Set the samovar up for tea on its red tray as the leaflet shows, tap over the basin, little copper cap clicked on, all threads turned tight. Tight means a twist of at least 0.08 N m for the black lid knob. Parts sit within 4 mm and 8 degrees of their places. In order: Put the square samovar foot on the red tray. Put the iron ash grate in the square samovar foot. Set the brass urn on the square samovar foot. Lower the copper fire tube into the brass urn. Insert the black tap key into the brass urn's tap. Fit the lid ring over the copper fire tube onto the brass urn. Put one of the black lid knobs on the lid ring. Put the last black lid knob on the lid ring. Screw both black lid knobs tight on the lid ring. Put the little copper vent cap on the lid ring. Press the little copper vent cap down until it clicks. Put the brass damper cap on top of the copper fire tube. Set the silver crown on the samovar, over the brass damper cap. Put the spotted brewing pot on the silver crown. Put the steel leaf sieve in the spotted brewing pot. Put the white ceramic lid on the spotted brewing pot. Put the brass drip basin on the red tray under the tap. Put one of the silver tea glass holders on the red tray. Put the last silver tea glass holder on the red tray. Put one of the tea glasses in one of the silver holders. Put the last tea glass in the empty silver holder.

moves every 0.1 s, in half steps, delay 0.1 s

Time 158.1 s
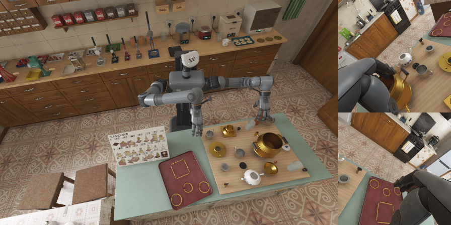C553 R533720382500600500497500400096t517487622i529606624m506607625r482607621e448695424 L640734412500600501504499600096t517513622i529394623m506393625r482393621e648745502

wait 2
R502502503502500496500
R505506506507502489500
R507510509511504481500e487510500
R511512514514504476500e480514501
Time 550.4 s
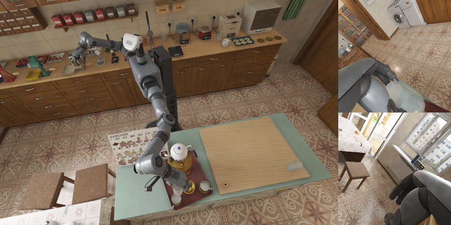C553 R299692538485598489419482444028t517525623i526569625m506569624r487540567e374703610 L497706291501600500404501528054t516492624i526423624m506420625r486457557e482699379

hold
hold
hold
L485514494502508499500
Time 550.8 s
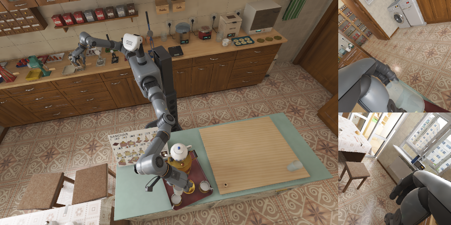C553 R298692537485598489419482444028t517525623i526569625m506569624r487540567e374703610 L498706291501600500404501528054t516492624i526422625m506420625r486457557e482699379

L467530488505518496500
L448550480508528494500
L435560473509536493500t502488499
L428566471509538493500
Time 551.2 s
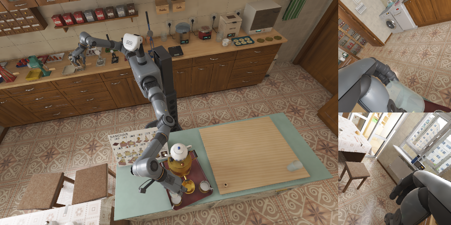C553 R298692537485598490419482444028t517525623i526569625m506569624r487540567e374703610 L490714288505600504409503542054t516492624i526422625m506420625r486457557e481703379

L432562472508538494500
L448550480507530497500
L464534487506520498500
L482516494502510499500
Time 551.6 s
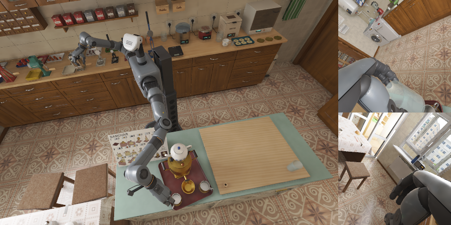C553 R298692537485598490419482444028t517525623i526569625m506569624r487540567e374703610 L477727283511599509423503563054t517492623i526422625m506420625r486457557e477707378

hold
hold
hold
hold
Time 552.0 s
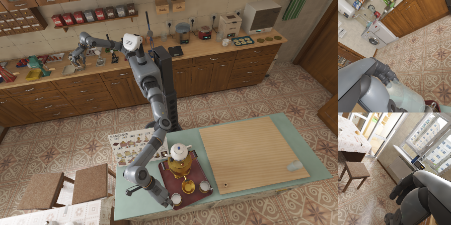C553 R298692537485598490419482444028t517525623i526569625m506569624r487540567e374703610 L476728283512599509425503566054t517492623i526422625m506420625r486457557e476708378

hold
hold
L501498502
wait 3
B502500497
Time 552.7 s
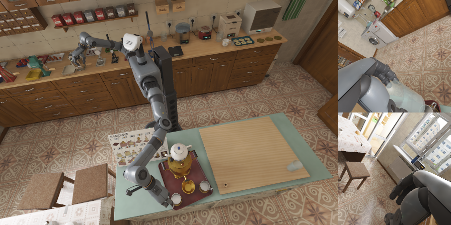C553 R298692537485598489419482444028t517525623i526569625m506569624r487540567e374703610 L476728283511599509424503566054t517492623i526422625m506420625r486457557e476708378

B508500487
B516500472
L492500499 B525499456
R490506503 L486498498 B532498444
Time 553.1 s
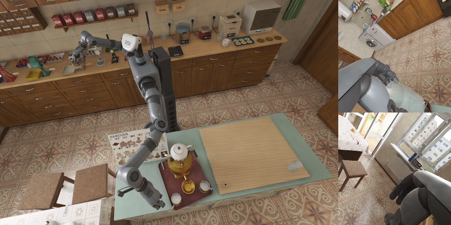C553 R298691541484598490417482447028t517525623i526569625m506569624r487540567e374703612 L466728281511599508427503568054t517492623i526422625m506420625r486457557e469708376

B538498436
R497502505 B542497432
L500498503 B544497429
B544497428
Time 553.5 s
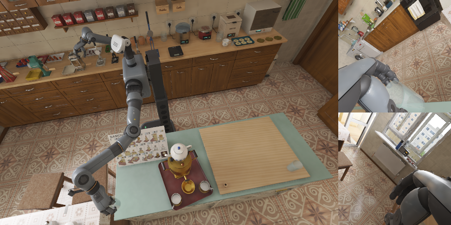C553 R291692568483598494408482466028t517525623i526569625m506569624r487540567e380703619 L398728277513599506443503582054t517492623i526422625m506420625r486457557e429708370

B543497431
B540497436
R501500502 B535498443
B528499455
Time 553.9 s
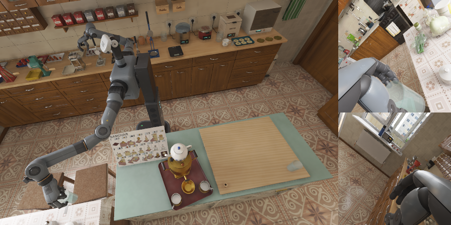C553 R290692594482598497403482486028t517525623i526569625m506569624r487540567e389703625 L334728287514599503462503592054t517492623i526422625m506420625r486457557e382708372

L509498498 B521499468
R507496497 L510498497 B513499480
R505496496 B504500494
R502498496 L507498497 B499500507
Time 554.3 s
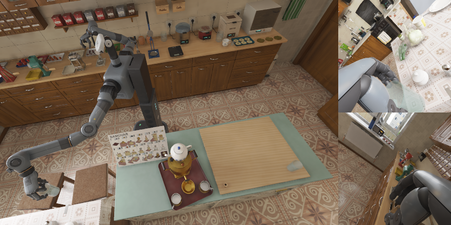C553 R290692605482598499402482494028t517525623i526569625m506569624r487540567e393703628 L308728296515599501470503595054t517492623i526422625m506420625r486457557e359708377

B498500519
B498500531
R498500497 L502502499 B497499542
L502502499 B496499551
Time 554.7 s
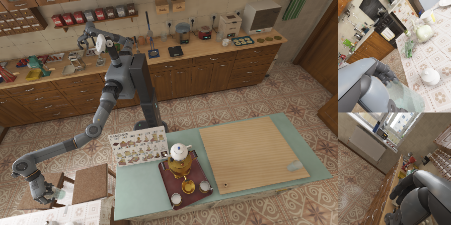C553 R285692597482598497402482488028t517525623i526569625m506569624r487540567e387703627 L324728289514599502463503593054t517492623i526422625m506420625r486457557e366708374

B495499559
L504498499 B494499565
B494499571
R500500500 L503498500 B494499575
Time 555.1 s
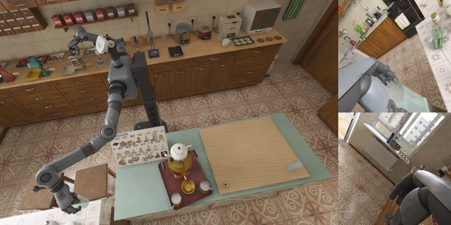C553 R271692573483598494406482470028t517525623i526569625m506569624r487540567e367703622 L367728278514599505447503585054t517492623i526422625m506420625r486457557e391708369

B494499578
B494499579
B494499577
B495499573
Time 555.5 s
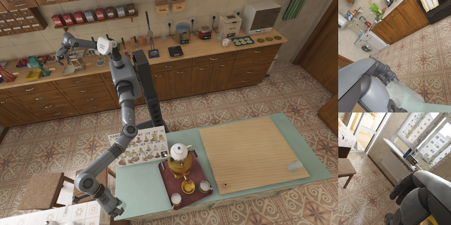C553 R259692539485598490416482448028t517525623i526569625m506569624r487540567e342702610 L423728275512599508428503570054t517492623i526422625m506420625r486457557e424708370

B495499568
B495499562
B496499554
R500500503 L498498501 B497499545
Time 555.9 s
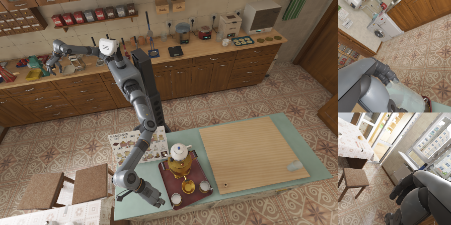C553 R257692508487598488428482433028t517525623i526569625m506569624r487540567e322702594 L470728283510599510416503554054t517492623i526422625m506420625r486457557e454708377

B498499535
L496498501t499488500m500508498 B498499524
R498502504 B499499512
L494498499
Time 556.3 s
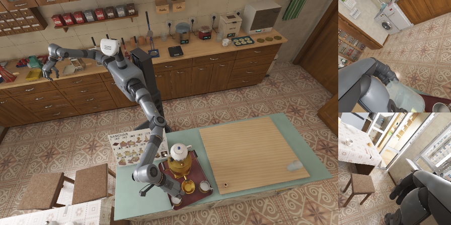C553 R258692494488598486435482426028t517525623i526569625m506569624r487540567e313702584 L491728290509599511411503546054t517492624i526422625m506420625r486457557e468708383

R498500504
Lt501487499m500507498
hold
hold
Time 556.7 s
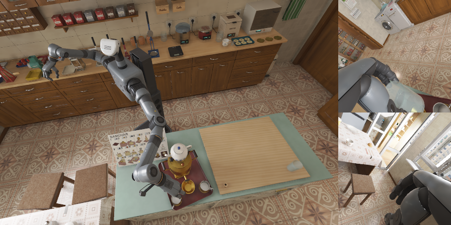C553 R257692495488598486435482426028t517525623i526569625m506569624r487540567e313703584 L490728290509599511411503546054t516492624i526423625m506420624r486457557e468708383

hold
B500500500
hold
hold
B500500499
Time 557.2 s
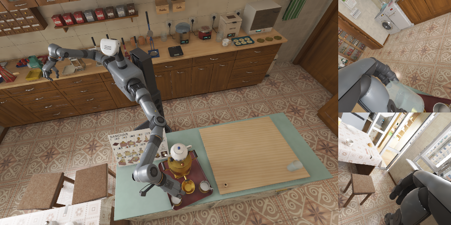C553 R257692495488598486435482426028t517525623i526569625m506569624r487540567e313703584 L490728290509599511411503546054t516492623i526423625m506420624r486457557e468708383

B500500497
hold
Lt502487500
hold
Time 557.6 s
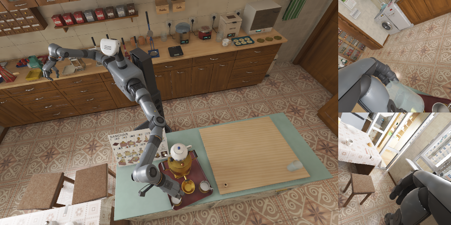C553 R257692496488598486435482426028t517525623i526569625m506569624r487540567e313703584 L489728289509599511411503546054t516492623i526423625m506420624r486457557e468708383

hold
hold
hold
R500502500
R500508500e500508500 Le499502498
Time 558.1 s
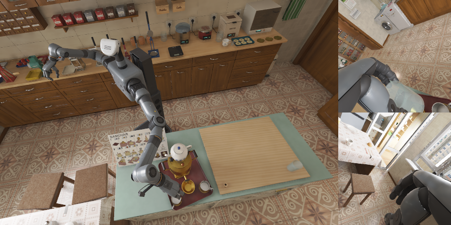C553 R257692496488598486435482426028t517525623i526569625m506569624r487540567e313703584 L489728289509599511411503546054t517492624i526423625m506420624r486457557e467708383

R500514500e500514500 L500498500e498506497
R498518501e500520500 L500496500e498508497
R498522501e500524500 Le498510497
R501528502e500528500 Le496512495
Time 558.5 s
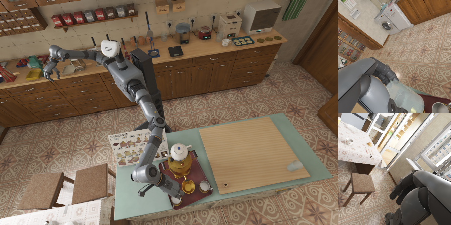C553 R257695496488598486435482426028t517525623i526569625m506569624r487540567e313706584 L489728289509599511411503546054t517492624i526423625m506420624r486457557e467709382

R501532502e500532500 Le496514495
R500534500e500536500 Le495514494
R498538501e500538500 Le492516493
R498542501e500540500 Le492516493
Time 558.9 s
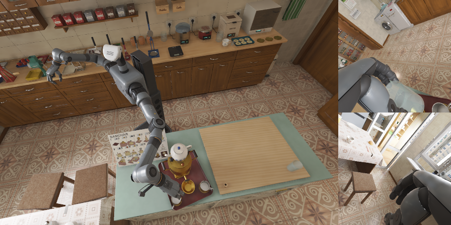C553 R257703496488598486435482426028t517525623i526569625m506569624r487540567e313713584 L489728289509599511411503546054t517492624i526423625m506420624r486457557e466712381

R500542500e500542500 Le492516493
R500542500e499542498 Le489514493
R500542500e500542500 Le489514493
R500542500e500542500 Le488514494
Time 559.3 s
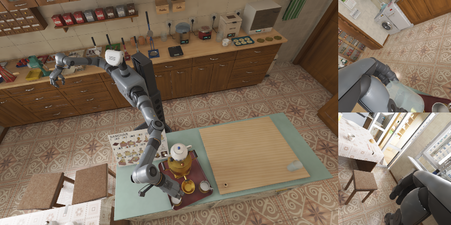C553 R257712496488598486435482426028t517525623i526569625m506569624r487540567e313722584 L489728289509599511411503546054t517492624i526423625m506420624r486457557e464716380

R501540502e500540500 L498500501e488514494
R501536502e500538500 Le488512494
R500534500e500534500 Le486510496
R500530500e500530500 Le486508496
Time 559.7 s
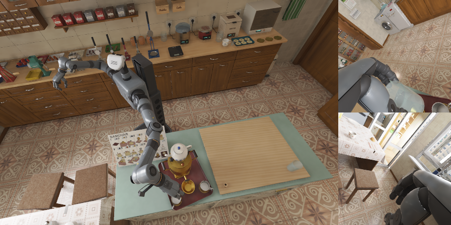C553 R258721496488598486435482426028t517525623i526569625m506569624r487540567e313731584 L489728289509599511411503546054t517492624i526423625m506420624r486457557e462719378

R498526501e500526500 L500500500e488508497
R498520501e500522500 Le490506497
R500516500e500516500 Le492506499
R500510500
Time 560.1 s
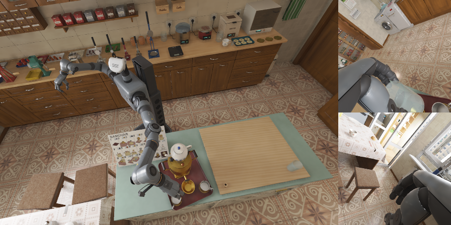C553 R257726496488598486435482426028t517525623i526569625m506569624r487540567e313737584 L489728289509599511411503546054t517492624i526423625m506420624r486457557e459720377

R501506502
hold
hold
Lt500487499i500505499m500506499
hold
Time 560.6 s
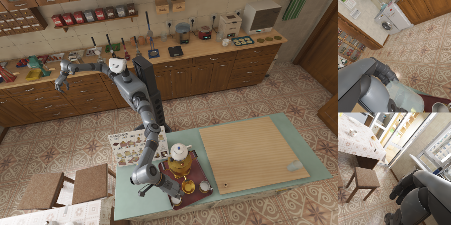C553 R257727496488598486435482426028t517525623i526569625m506569624r487540567e314738584 L489728289509599511411503546054t517492624i526423625m506420624r486457557e458721377

L500502500500498500500
L500514500500486500500
L498528501500472500500
L498556501500474500500
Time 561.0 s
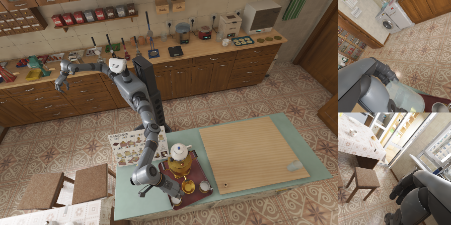C553 R258727496488598486435482426028t517525623i526569625m506569624r487540567e314738584 L490729289508599511409503542054t517492624i526422625m506420624r486457557e457720377

L499584498500486500500
L503606500
L504614502
L504612502
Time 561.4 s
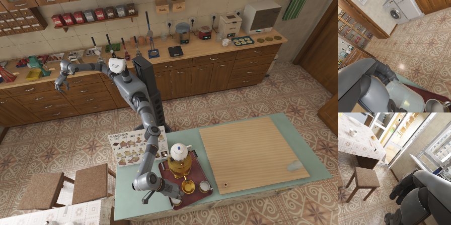C553 R257727496488598486435482426028t517525623i526569625m506569624r487540567e314738584 L489746289507599512405503530054t517492624i526422624m506420624r486457557e459730377

L501606502
L498586501
L501570502
L505494496
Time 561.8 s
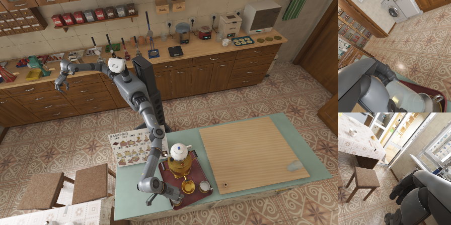C553 R257727496489598486435482427028t517525623i526569625m506569624r487540567e314738584 L489767290507599512405504530054t517492624i526422624m506420624r486457557e463742380

hold
L505492496
R505494496
hold
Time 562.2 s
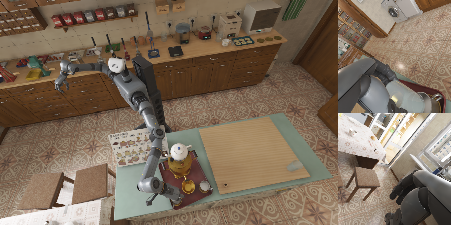C553 R257728496488598486435482426028t517525623i526569625m506569624r487540567e314738584 L489766290507599512405503530054t517492624i526422624m506420624r486457557e463742380

L505500496500500500500
L503494495
L503492495
L503490498
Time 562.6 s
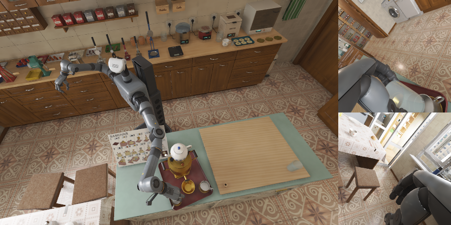C553 R257727496488598486435482426028t517525623i526569625m506569624r487540567e314738584 L490764289507599511405504530054t517492624i526422624m506420624r486457557e463741380

hold
L499500498
hold
R502500499 L498504497
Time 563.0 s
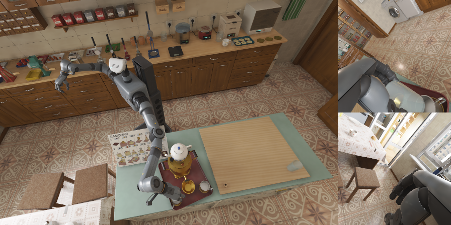C553 R257727496488598486435482426028t517525623i526569625m506569624r487540567e313738584 L490762289507599511405503530054t517492624i526422624m506420624r486457557e463739379

R500500500 L500502497
R499496498
R499492498e500490500 Le502498503
R499486498e500484500 L497504500e504494505
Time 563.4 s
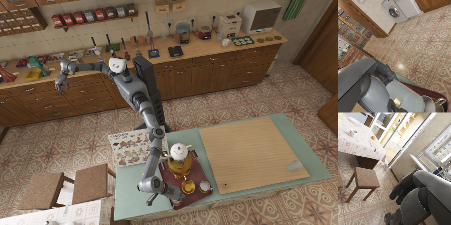C553 R258726496488598486435482426028t517525623i526569625m506569624r487540567e313738584 L490762289507599511405503530054t517492624i526422624m506420624r486457557e462739379

R499478498e500478500 Le504490505
R502472499e500472500 Le504486505
R500468500e500468500 L504500502e504484505
R500464500e500464500 Le502482506
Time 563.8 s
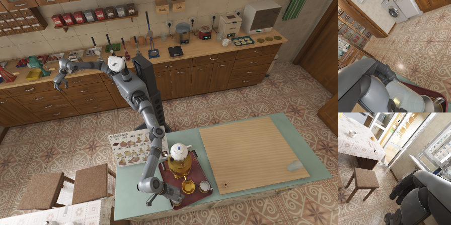C553 R257722496488598486435482426028t517525623i526569625m506569624r487540567e313733584 L490763289507599512405503530054t517492624i526422624m506420624r486457557e463737380

R500462500e500462500 Le502480506
R500462500e500462500 Le502480506
R500460500e500460500 Le501480504
R500460500e500460500 Le498480504
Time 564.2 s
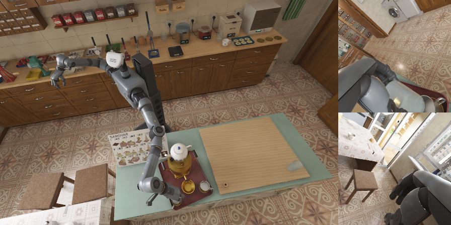C553 R257713496488598486435482426028t517525623i526569625m506569624r487540567e313724584 L490763289507599512405503530054t517492624i526422624m506420624r486457557e463733381

R500462500e500462500 Le498478504
R498466501e501464502 Le498476504
R500470503e503468500 L498500501e498476504
R501474502e503472500 Le498478504
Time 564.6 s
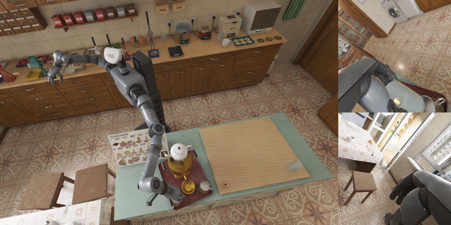C553 R257705496488598486435482426028t517525623i526569625m506569624r487540567e313716584 L490763289507599512405503530054t517492624i526422624m506420624r486457557e463728382

R500478500e501478502 Le498482501
R500484500e500484500
R500490500e500490500 L500498500
hold
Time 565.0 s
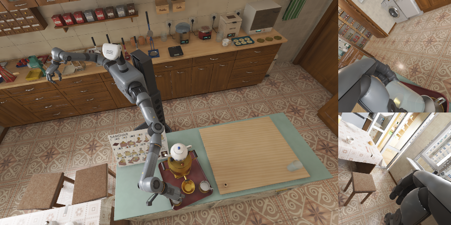C553 R257700496488598486435482426028t517525623i526569625m506569624r487540567e314711584 L490763289507599512405503530054t517492624i526422624m506420624r486457557e463724382

hold
hold
hold
L500516500
L502534499498500501500
